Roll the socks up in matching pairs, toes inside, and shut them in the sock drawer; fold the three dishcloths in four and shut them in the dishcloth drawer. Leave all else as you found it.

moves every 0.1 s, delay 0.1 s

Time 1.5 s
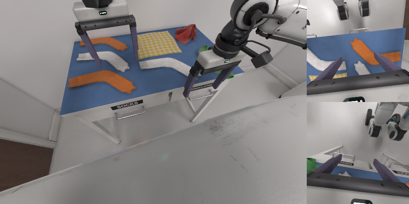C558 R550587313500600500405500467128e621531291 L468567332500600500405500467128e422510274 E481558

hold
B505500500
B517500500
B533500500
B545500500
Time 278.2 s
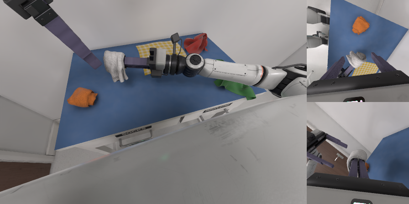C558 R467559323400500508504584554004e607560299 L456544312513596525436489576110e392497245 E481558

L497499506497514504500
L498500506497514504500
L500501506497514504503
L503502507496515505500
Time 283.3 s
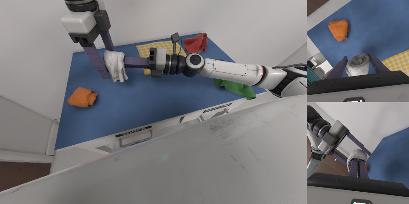C558 R467559323400500508504584554004e607560299 L462567323500600500508500600084e411507268 E481558

L500500500500500500496
hold
L500500500500500500496
hold
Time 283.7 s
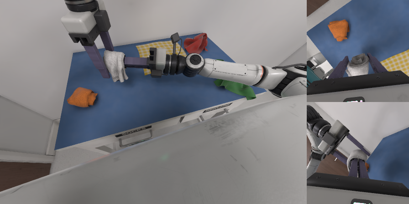C558 R467559323400500508504584554004e607560299 L462567323500600500508500600076e411507268 E481558

L500500500500500500496
hold
L500500500500500500496
hold
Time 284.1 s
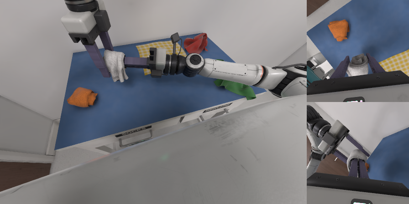C558 R467559323400500507504584554004e607560299 L462567323500600500508500600064e411507268 E481558

L500500500500500500496
hold
L500500500500500500496
hold
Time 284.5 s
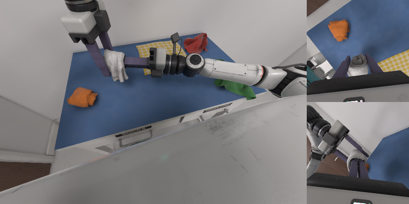C558 R467559323400500508504584554004e607560299 L462567323500600500508500600060e411507268 E481558

L500500500500500500496
hold
L500500500500500500496
hold
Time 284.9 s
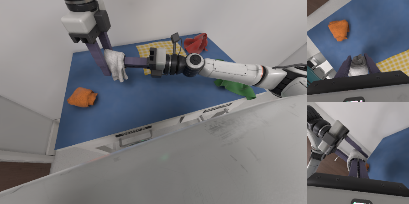C558 R467559323400500508504584554004e607560299 L462567323500600500508500600048e411507268 E481558

L500500500500500500496
hold
L500500500500500500496
hold
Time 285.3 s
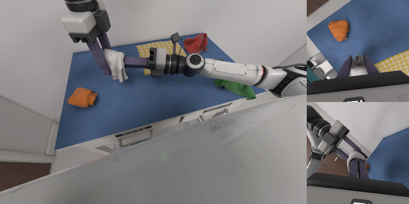C558 R467559323400500508504584554004e607560299 L462567323500600500508500600040e411507268 E481558

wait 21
L500500500500500500496
hold
L500500500500500500496
L500500500500500500496
hold
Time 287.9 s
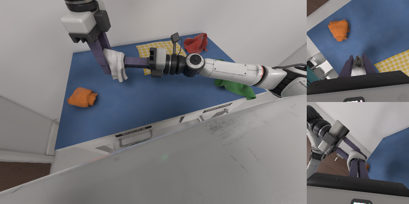C558 R467559323400500507504584554004e607560299 L461567323500600500508500600037e411507268 E481558

L501500500500500500496
hold
L501500500500500500496
hold
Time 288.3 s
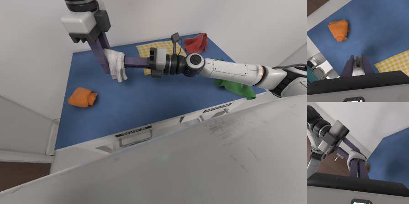C558 R467559323400500507504584554004e607560299 L461567323500600500508500600030e411507268 E481558

L501499500500500500496
hold
L501500499500500499496
hold
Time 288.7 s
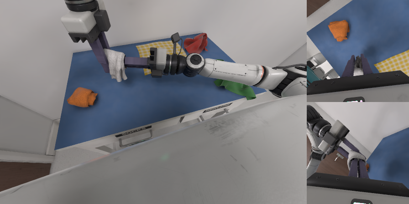C558 R467559323400500507504584554004e607560299 L461567323500600500508500600024e411507268 E481558

L502500500500500500496
hold
L502500500500501500496
hold
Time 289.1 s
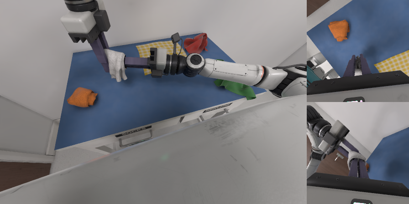C558 R467559323400500507504584554004e607560299 L461567323500600500508500600018e411507268 E481558

L502500499500500500496
hold
L502500500500500499497
hold
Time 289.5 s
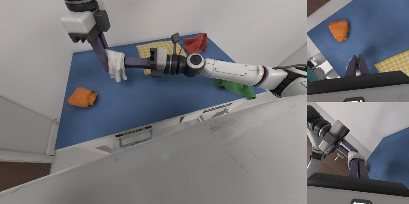C558 R467559323400500507504584554004e607560299 L461567323500600500508500600013e411507268 E481558

L502500499500500500497
hold
hold
hold
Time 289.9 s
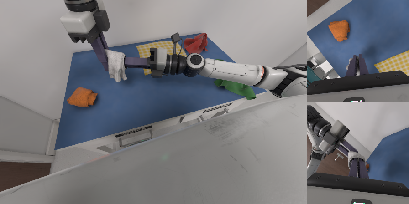C558 R467559323400500507504584554004e607560299 L461567323500600500508500600009e411507268 E481558

L502500500500501500497
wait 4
R498500500499500500510
R498500500499500500505
hold
hold
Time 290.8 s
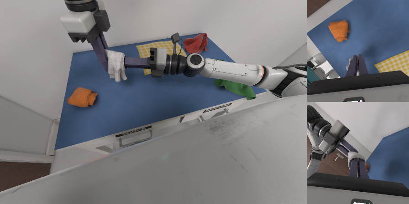C558 R467559323400500507504584553004e607560299 L461567323500600499508501600008e411507268 E481558

hold
hold
hold
L501500500
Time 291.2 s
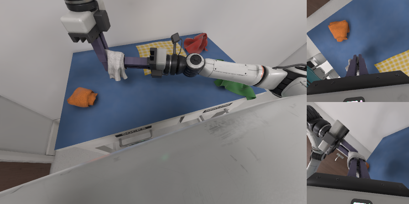C558 R467559323400500507504585553009e607560299 L461567323500600500508500600008e411507268 E481558

L499500500
L498500500
L497500500
L496500500
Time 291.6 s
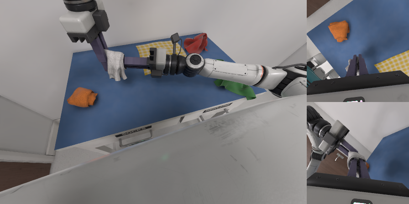C558 R467559323400500507504585553008e607560299 L460567323500600500509500600008e411507268 E481558

L495500500
L494500501
L494500501
L494500500
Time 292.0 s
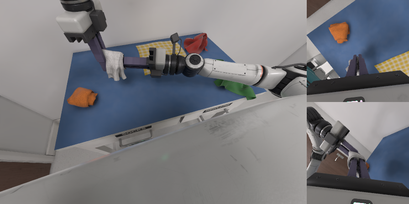C558 R466559323400500507504585553008e607560299 L459567323500600500509500600008e410508267 E481558

L495500500
L495500501
L496500501500499500500
L497500500
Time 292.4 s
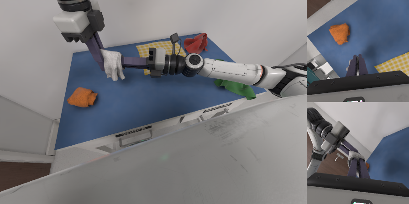C558 R466559323400500507504585553008e606560300 L457567323500600500509500600008e409508267 E481558

hold
hold
L498500500
L496500500
L495500500
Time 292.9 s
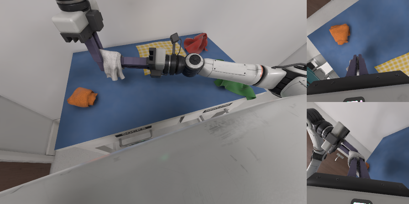C558 R466559323400500507504585553008e606560300 L457567323500600500508500600008e408508266 E481558

L495500501
L495500501
L495500500
L495500500
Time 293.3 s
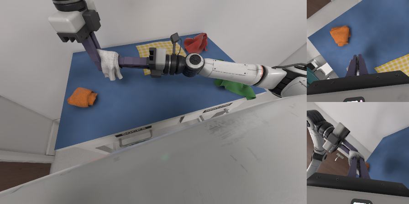C558 R466559323400500507504585553008e607560299 L455567323500600500508500600008e407508266 E481558

L496499501
L496499501
L496500500e498497498
L497500500
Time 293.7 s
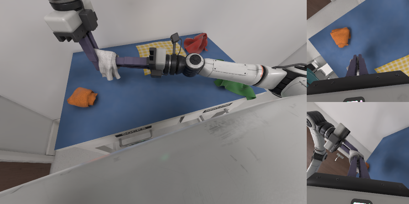C558 R467559323400500507504585553008e607560299 L452567324500600500508500600008e406508265 E481558

L498500500
hold
hold
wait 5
L497500501
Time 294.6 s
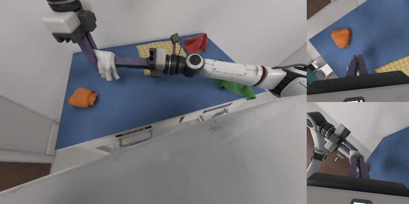C558 R467560323400500507504585553008e607560299 L452567324500600500508500600008e406508265 E481558

L494500501
L492500501
L491499502
L490499502
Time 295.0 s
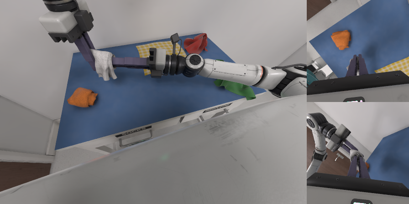C558 R467560323400500507504585553008e607560299 L449567324500600500508500600008e405508264 E481558

L489500501
L488500500
L488500499
L487498498
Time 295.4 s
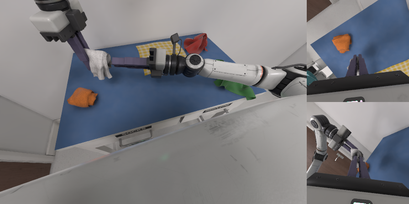C558 R467559323400500507504585553008e607560299 L444567324500600500508500600008e403509263 E481558

L486496497
L484493496
L482491495e491494490
L480489494
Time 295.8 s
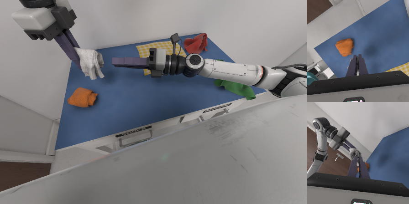C558 R467560323400500507504585553008e607560299 L437565323500600500508500600008e399509260 E481558

L480487494
L480486494
L480486494
L482487494
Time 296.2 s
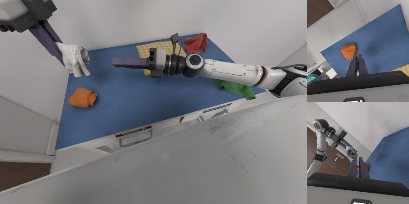C558 R467560323400500507504585553008e607560299 L428559320500600500508500600008e395507255 E481558

L484489495
L487491496
L491493498
L495496499
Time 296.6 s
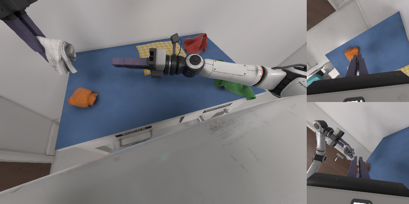C558 R467560323400500507504585553008e607560299 L422555318500600500508500600008e392506252 E481558

hold
hold
hold
hold
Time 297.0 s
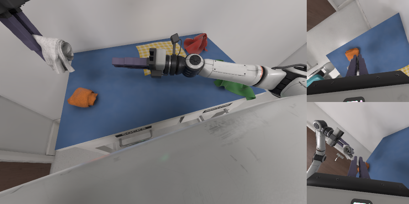C558 R467560323400500507504585553008e607560299 L421554318500600500508500600008e392506251 E481558

hold
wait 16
B499500500
B492500500
B481500500
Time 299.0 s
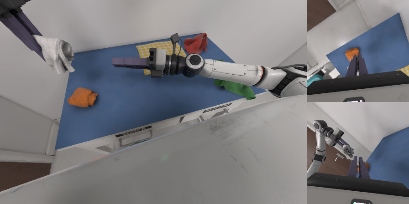C558 R467560323400500507504585553008e607560299 L421554318500600500508500600008e392506251 E481558

B468500500
R501499499 B456500500
B447500500
B442500500
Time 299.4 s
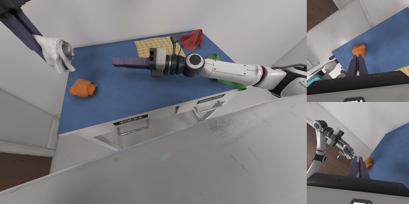C558 R467560323400500507504585553008e606560302 L421554318500600499508500600008e391506254 E481558

B441500500
B442500500
B446500501
B452500501
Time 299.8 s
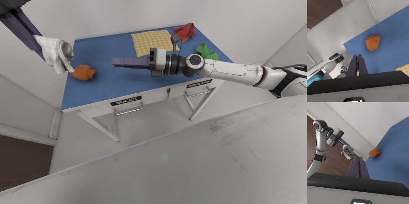C558 R467560323400500507504585553008e607560299 L421554318500600500508500600008e392506251 E481558

B462500500
B474500500
B488500500
R499501501500500500500
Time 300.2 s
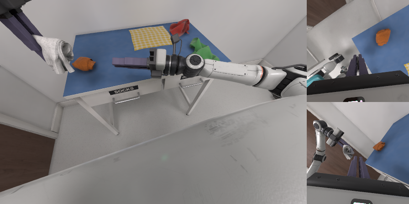C557 R467559323400500507504585553008e606560300 L421554318500600500508500600008e391506252 E481558

hold
R500500500
hold
hold
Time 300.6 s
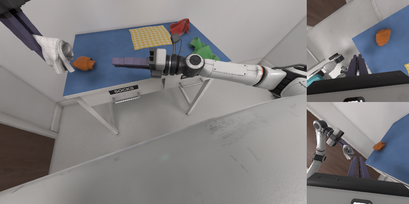C558 R467560323400500508504585553008e607560299 L421554318500600500508500600008e392506251 E481558

hold
hold
hold
R500501500502500500500
R500503498505500499500
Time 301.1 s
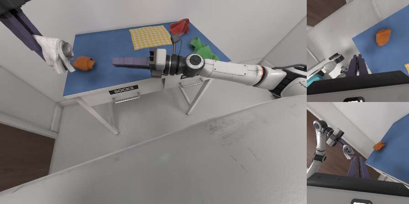C558 R467560323400500507504585553008e607560299 L421554318500600500508500600008e392506251 E481558

R501505496510499498500
R501507495516499497500
R502510494521498496500
R502512492525497495500
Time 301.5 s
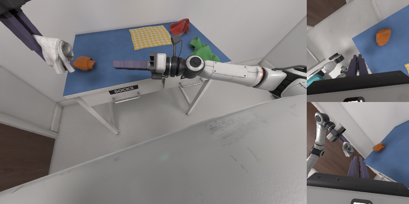C558 R467561322400502507506578563008e607561299 L421554318500600500508500600008e392506251 E481558

R503516491530497494500
R504518489535496493500
R504520488538495493500
R505522488542494492500
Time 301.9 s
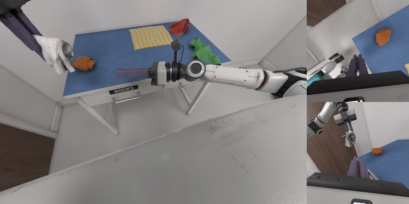C558 R468568318400508504507537593008e609561297 L421554318500600500508500600008e392506251 E481558

R506523489546493492500
R507524489549491491500
R508526489551490490500
R509526490553489490500e505502493
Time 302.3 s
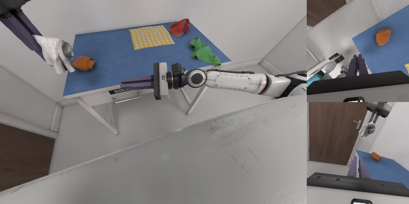C558 R471579312402518503497467594008e611562295 L421554318500600500508500600008e392506251 E481558

R510526491555487490500e505504492
R510526493556486489500e505502494
R511525495557485489500e505501494
R511523496557484489500e506501493
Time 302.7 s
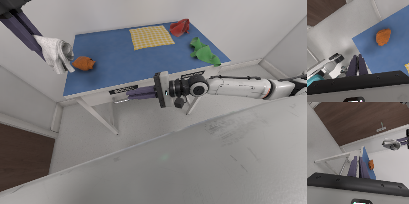C558 R475590308405530505474410535008e613563292 L421554318500600500508500600008e392506251 E481558

R511521498556483488500e505502493
R511518499556483488500
R511515500555483488500
R511512501553483488500
